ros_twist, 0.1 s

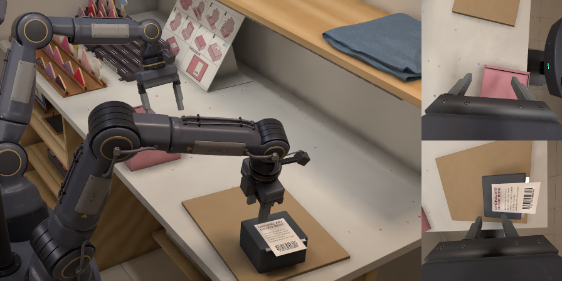R 467 -352 146, 11 25 -96, -12 -96 -26, 44. L 515 153 146, 0 -42 -91, -100 -1 0, 90. Base. Camera -281 -1285 1043, 47 71 -52, 84 -54 2

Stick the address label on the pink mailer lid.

right_twist: {linear: {x: 0.050, y: -0.236, z: -0.040}, angular: {x: 0.52, y: 0.15, z: -0.11}}
right_gripper: {position: 0.044}
left_twist: {linear: {x: 0.000, y: 0.000, z: 0.000}, angular: {x: 0.00, y: 0.00, z: 0.00}}
left_gripper: {position: 0.090}
cmd_vel: {linear: {x: 0.000, y: 0.000}, angular: {z: 0.00}}
